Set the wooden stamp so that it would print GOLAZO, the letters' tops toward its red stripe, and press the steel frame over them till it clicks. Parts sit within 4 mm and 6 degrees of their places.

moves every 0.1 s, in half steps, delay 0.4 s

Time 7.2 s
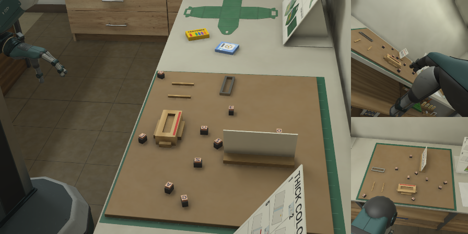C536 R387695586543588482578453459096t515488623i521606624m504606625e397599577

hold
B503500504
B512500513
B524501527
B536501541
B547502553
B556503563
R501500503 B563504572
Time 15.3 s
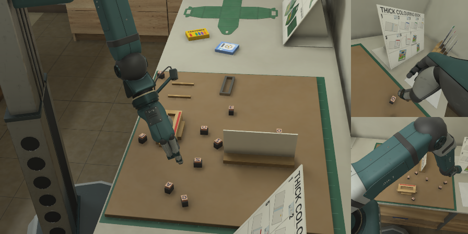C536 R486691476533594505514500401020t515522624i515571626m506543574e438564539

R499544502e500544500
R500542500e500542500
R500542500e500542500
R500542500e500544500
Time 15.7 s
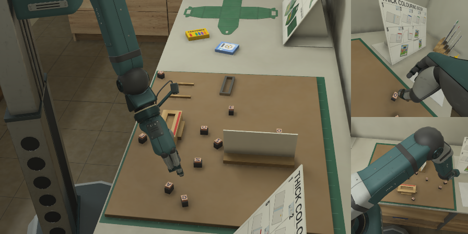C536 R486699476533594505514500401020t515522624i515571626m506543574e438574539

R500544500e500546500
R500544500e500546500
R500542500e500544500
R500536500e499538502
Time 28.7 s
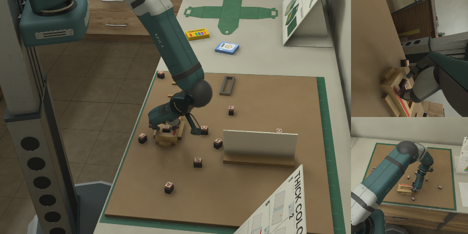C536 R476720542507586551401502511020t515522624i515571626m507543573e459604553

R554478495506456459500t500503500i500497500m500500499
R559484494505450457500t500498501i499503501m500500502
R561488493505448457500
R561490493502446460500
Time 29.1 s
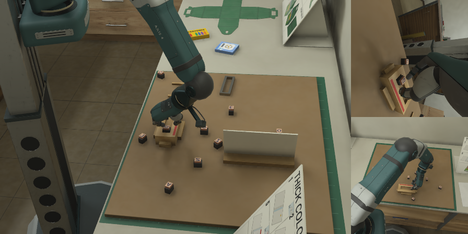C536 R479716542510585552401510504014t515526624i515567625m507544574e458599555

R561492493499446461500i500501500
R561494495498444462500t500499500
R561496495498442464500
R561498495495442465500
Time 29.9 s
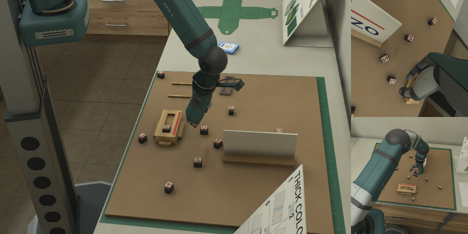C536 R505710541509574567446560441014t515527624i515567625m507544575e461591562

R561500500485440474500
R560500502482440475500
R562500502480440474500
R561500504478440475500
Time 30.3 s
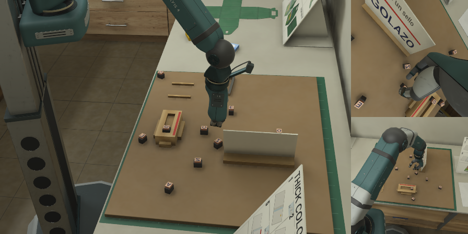C536 R518710540498577564490563423014t515526624i515567625m507544575e463591565

R559502505477442477500
R559504505474442478500
R559508505472442479500
R558510507469444480500
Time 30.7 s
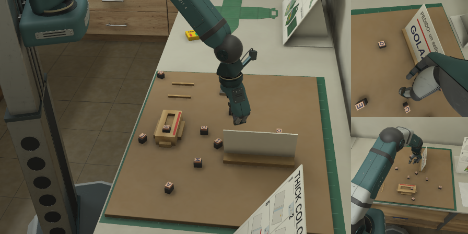C536 R530710540487585551535552422014t515526624i515567625m507544575e465593568

R557512509468444482500
R557516509466446483500
R555522508466448483500
R547528507467456486500
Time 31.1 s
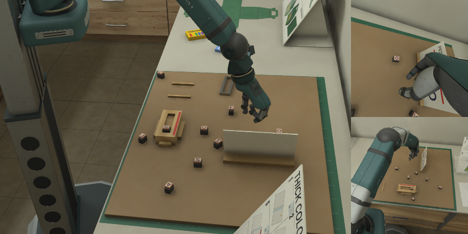C536 R542711540483595528572531438014t515526624i515567625m507544575e468596571

R537532505472464488500
R522530505482478492500
R512526503489488495500
R506514502
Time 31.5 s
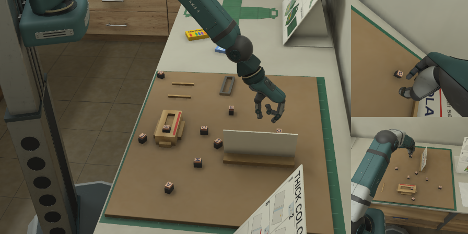C536 R554715540489599499593510466014t515526624i515567625m507544575e471601574

hold
R500500500
hold
hold
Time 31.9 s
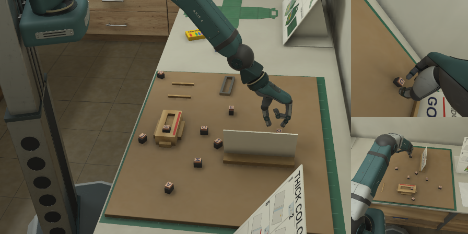C536 R560720540496599483599501483014t515526624i515567625m507544575e473608576

R507502499
R512508497
R512520497500500500500
R507528499t500505500i500495500
R504526500
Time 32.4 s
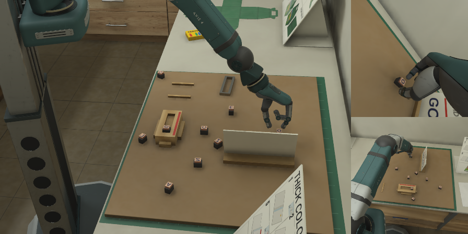C536 R560721540497598483599500483014t515526624i515567625m507544575e473609576

R502520501t500505500i500495500
R500512500t500504500i501495500
Rt500504500i501495500
Rt500504500i501494500
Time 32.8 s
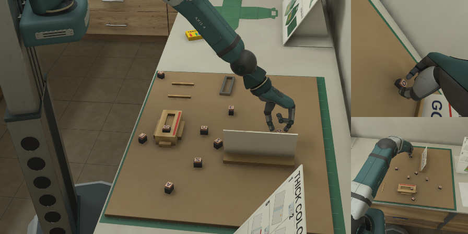C536 R562725540497598483599500483013t515527624i515566625m507544575e474614575

Rt500502499i500498499m500500499
Rm500500498
R500500500504506500500m500500497
R499500497510514498500
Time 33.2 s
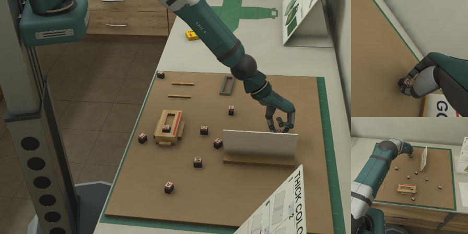C536 R562728540497598483599500483005t515532625i516561626m507544575e474617575

R500500496515522495500
R500500496518526494500
R500500496520528493500
R497500497521532491500
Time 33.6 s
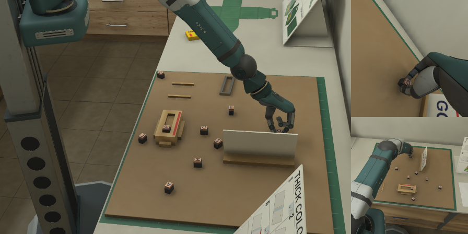C536 R562728540497599484598500482005t515532624i516560625m507544573e474617575

R495500496522534490500
R495500496522534490500
R498502495521534487500
R497502497521534485500
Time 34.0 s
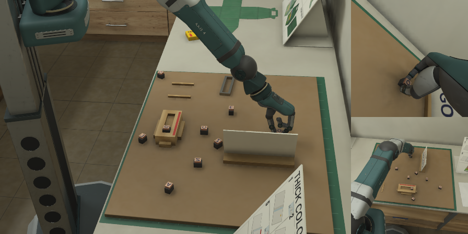C536 R562728540498600494595500468005t515532624i516560625m507544572e473617574

R494502498520534484500
R495500496519532482500
R494502498519532480500
R494502498519532480500
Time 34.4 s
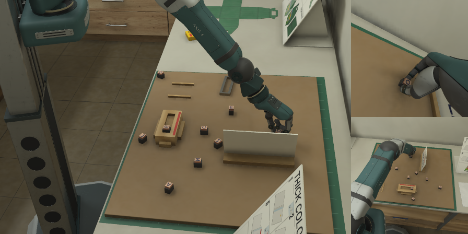C536 R562728539508599511583500444005t515532624i516560625m507544572e473616573

R494504498518530477500
R494504498517528475500
R494504500515526474500
R494504500514522478500
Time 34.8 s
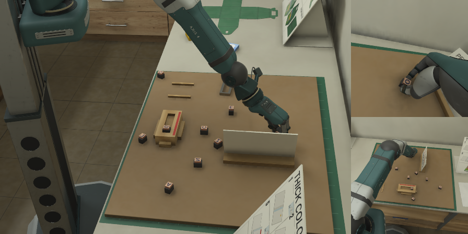C536 R562728539522596520569500428005t515532624i516560625m507544572e472615572

R496504500510516481500
R497504501508512486500
R497502501504506491500
hold
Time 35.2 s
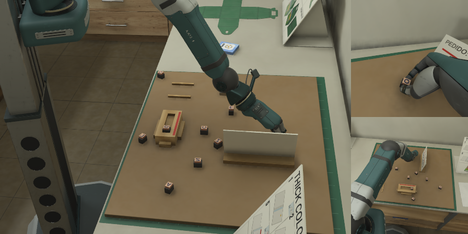C536 R561728539544586526551500414005t515532624i516560625m507544572e472615572

hold
hold
Rt500501500i500499500
Rt500501500i500500501
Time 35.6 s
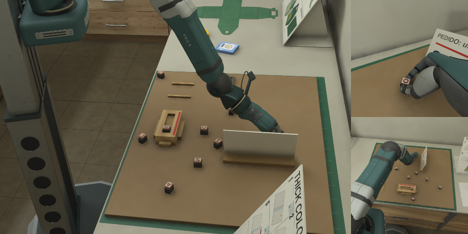C536 R561728539556579526543500409005t515532624i516560625m507544572e472616572

Rt500498500i500502500
Rt500495500i500504500
Rt500493500i500507499m500500501
Rt500495500m500500502
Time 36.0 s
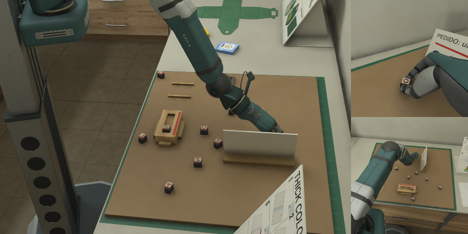C536 R561728539556579526543500410005t515532624i516561625m507544572e472616572

hold
hold
R500496500499498502500t500495500i499505500
R500490500495496502500
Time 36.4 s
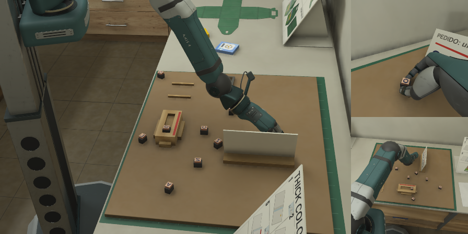C536 R561728539556579526543500410011t515528624i516564626m507544572e472616572

R502484501487488505500i500504500
R504482502478480510500m499500501
R506480502467470516500
R505480504459462520500
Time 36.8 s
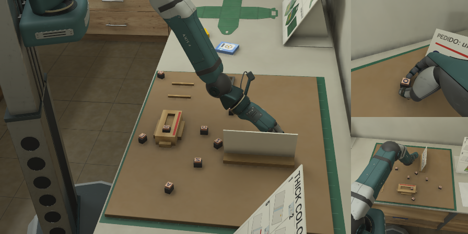C536 R561728539555579526543500410017t515525624i515569625m507544574e472616572

R504482506454458522500
R506484507454456522500
R506484507454456522500
R505488509452454521500
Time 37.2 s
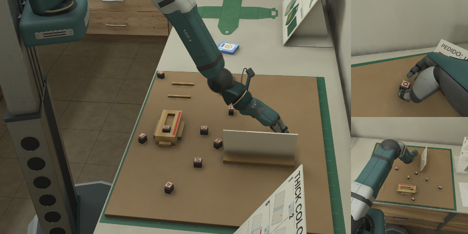C536 R561725539547586521555490417022t515521624i515573625m506544574e472613572

R503490508452454521500
R503490508452454521500
R503492508452456521500
R501496509453456519500
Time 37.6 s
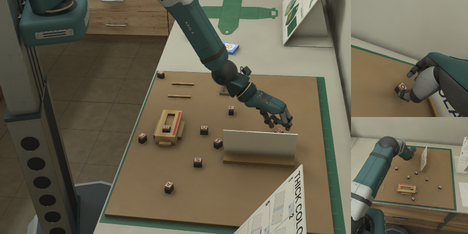C536 R562722539531595505577478440023t515521624i516573625m506544574e472609573

R501498509453456519500
R501498509453456519500
R501502507455458518500
R500506504461464516500
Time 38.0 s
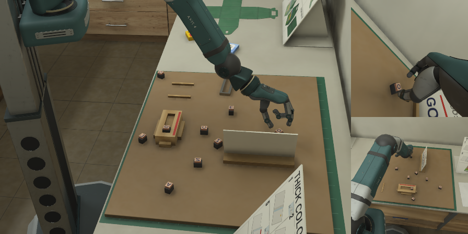C536 R562720540518595476595477481023t515521624i516573625m506544574e473607576

R498508504471474512500
R499510502482484507500
R499510502490492504500
hold
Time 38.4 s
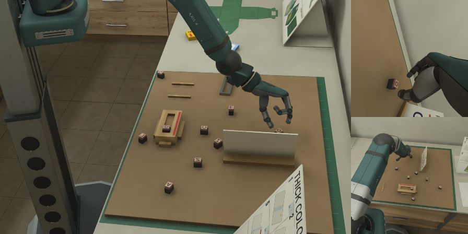C536 R562719540517587454598488513023t515521624i516573625m506544574e474606578

hold
R500498500500500500500
hold
R500500500502502501500
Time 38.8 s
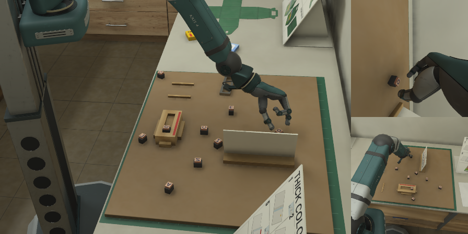C536 R562721540520578441595500532023t515521624i516573625m506544574e474608578

R500504500506504502500
R500512500508506501500
R500524500
R500528500504502502500t501505500i500496500
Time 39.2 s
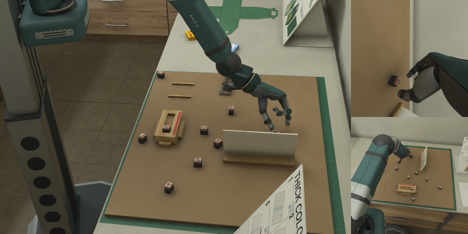C536 R562721540520578441595500532023t515521624i516573625m506544574e474608578

R500526500
R500514500t500505500
R499508502t500504500i499496500
Rt500504500
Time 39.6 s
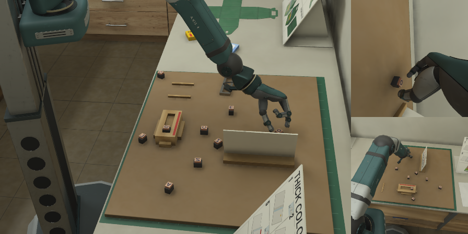C536 R562723540518581444596500530023t515521624i516573625m506544574e474610578

Ri500496500
Rt500504500i500495500
Rt500504500i500495500
Rt500501500i500498500m500500499
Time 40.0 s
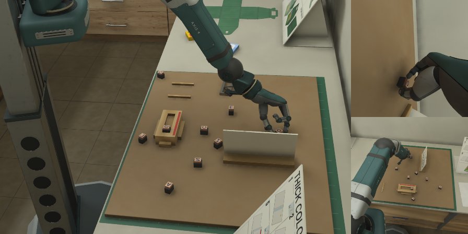C536 R562727540517581444596500529015t515526624i515569625m506544574e475613578

Rm500500498
hold
Ri500499499m500500498
hold
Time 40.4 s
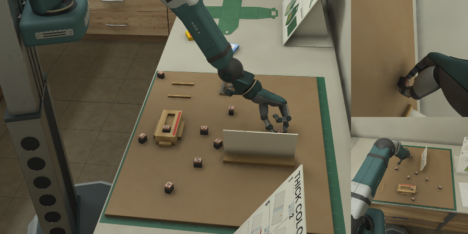C536 R562727541517581444596500529011t515529625i515566626m506544574e475613578

hold
Rt500503499i500497499
R501500498502502501500i500497500
R501500498508506501500
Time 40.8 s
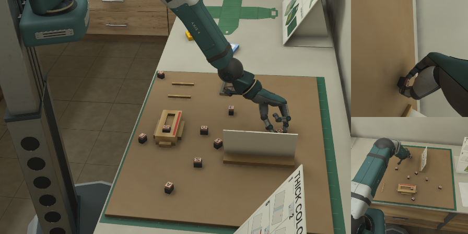C536 R562727541517581444596500529011t515529625i515566625m506544572e475613578

R501498498514512502500
R503498497522520505500
R504498495528524505500
R502498494530528506500
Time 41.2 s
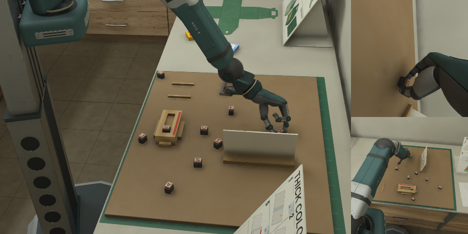C536 R562727541516582445596500529011t515529624i515566625m506544572e475613578

R502500494531530504500
R502500494530532502500
R502500494527532498500
R500500494525532498500
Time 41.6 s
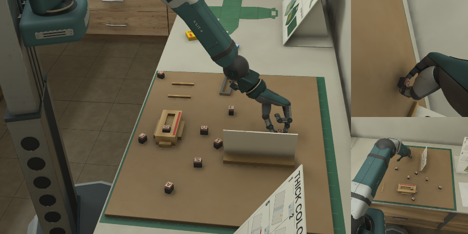C536 R562727540508589455599500517011t515529624i515566626m506544572e474614577

R500500496520528498500
R501500498516520498500
R500494500509512499500
R501484498
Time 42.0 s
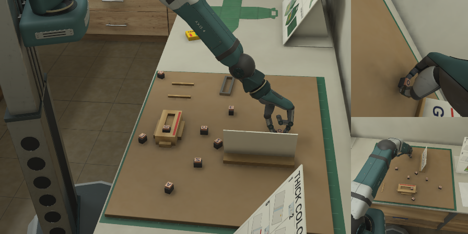C536 R562727540499597474600500494011t515529624i515566626m506544572e474615576

R501476498
R498474499
R497478501500500500500
hold
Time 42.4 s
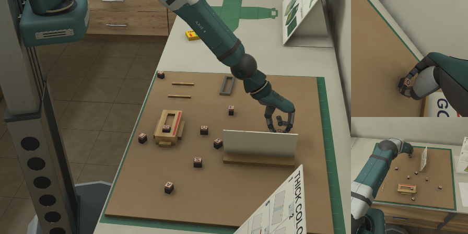C536 R562727540497599486598500479010t515529624i515566626m506544572e474616575

R500498500
hold
hold
R496490500499500497500t501506499i501494498m500500499
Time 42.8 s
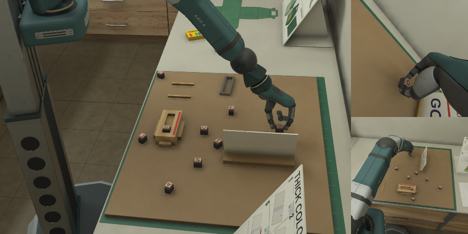C536 R562722540497599486598500479010t515529624i515566626m506544572e473612575

R488482502497500492500t501510498i501490497m500500497
R467474506490500478500t501511497i501489497
R440472507484500467500m500500497
R412472513479502458500m500500497
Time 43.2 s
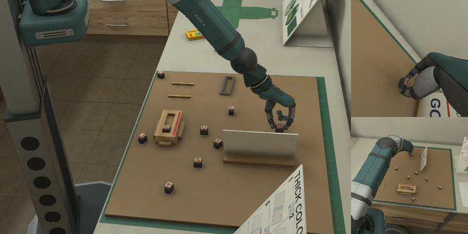C536 R562722540497599486598500479010t515529624i515566626m506544571e473611575

R393476516476502455500m500500497
R383482516476502459500t501509498m500500497
R381486515479504467500
R383488514483504478500m500501498
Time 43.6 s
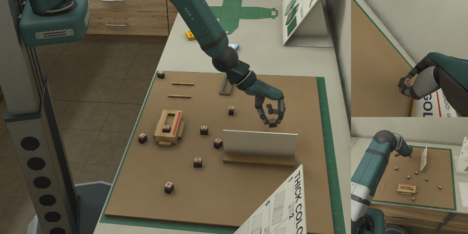C536 R554716541514597478596481479009t515531624i515565625m506544568e471601575

R384490512488506486500
R386492513490506493500
R386494513492506499500
R389496512497508507500
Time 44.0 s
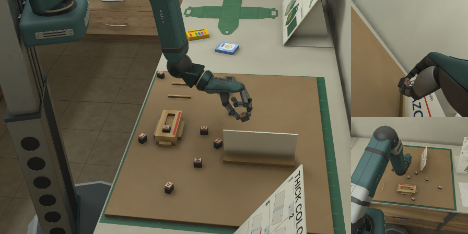C536 R534712543536586465588456482009t516530624i515565625m506544565e468593573

R389496510503508514500
R392500509509510525500
R395504508515510532500
R410512508518508536500
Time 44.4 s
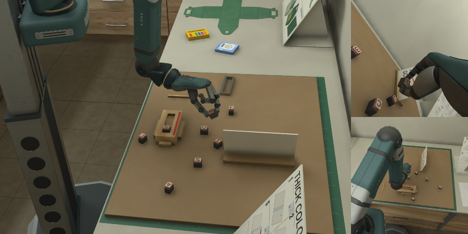C536 R508710547539581456584449482009t516530624i515565625m506545564e466592570

R429516505518508534500
R454520500514506523500
R477518499507504514500
R492512499
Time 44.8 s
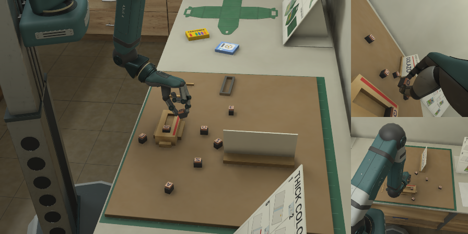C536 R486710549522589461590466473009t516530624i515565625m506545564e461586566

R498506499501500503500
R498502499
hold
hold
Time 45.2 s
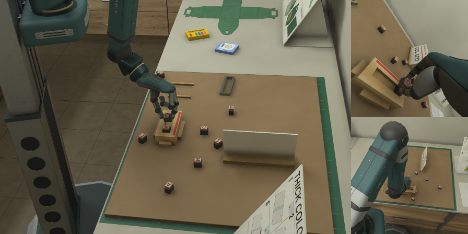C536 R478714550508594468593482469009t516530624i515565625m506545564e457581564

hold
R502506501500496504500
R502514501499494508500
R500516500497494507500
R500516500
R500514500t500510497i502490497m500500499
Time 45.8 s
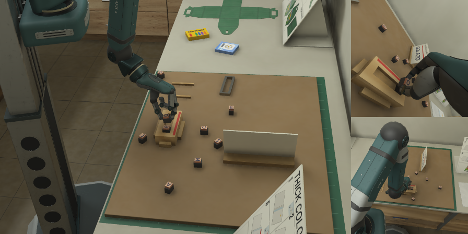C536 R477714550507594468593482469009t516530624i515565625m506545564e457581564

R500512500
R498508499
R497504501
R496502500
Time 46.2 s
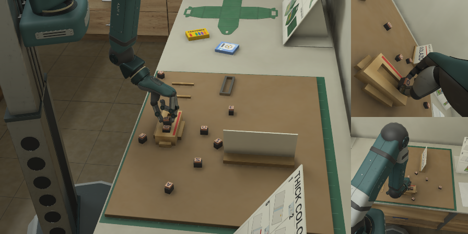C536 R477717550504594467595486472009t516530624i515565625m506545564e458583564

hold
R499502497504500506500
R502502496506498511500
R502502494507498514500
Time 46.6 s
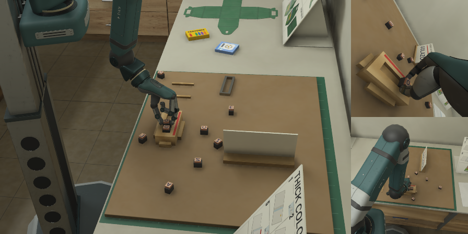C536 R477719549504594467595486472009t516530624i516565625m506545563e458585563

R502504494507500514500
R504504491508500512500
R504502491506500511500
hold
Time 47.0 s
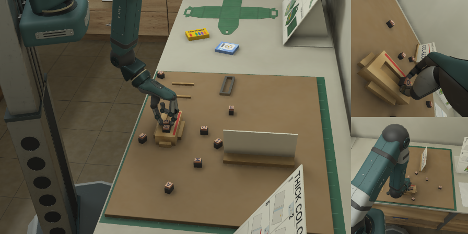C536 R477720549501595468595490472009t516531624i516565625m506545563e458584563

R503500499
R502500501500500500500
hold
hold
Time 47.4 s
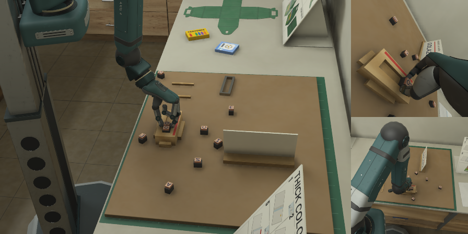C536 R477720548493596473596500472009t516531624i516565625m506545563e456581564

Rt500504499i501494499
Rt500499500i500499500
Rt500498500i500502500
Rt500496500i500504500
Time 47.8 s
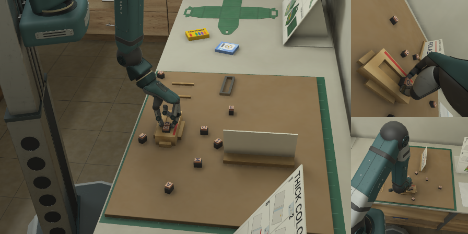C536 R477720548492596474596501472009t516531624i516565625m506545563e456580564

Ri500504500
Rt500496500m500500501
Rt500497500m500499505
Rt500497500m500500506
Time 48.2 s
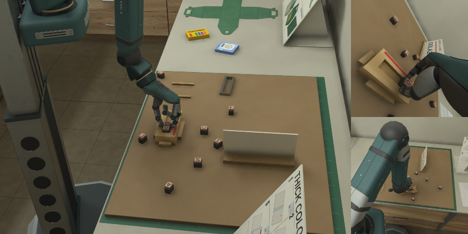C536 R477720548492596474596501472012t516529624i515567625m506545563e456580564

Rm500500506
Rm500500506
Rm500499504
Rm500499504
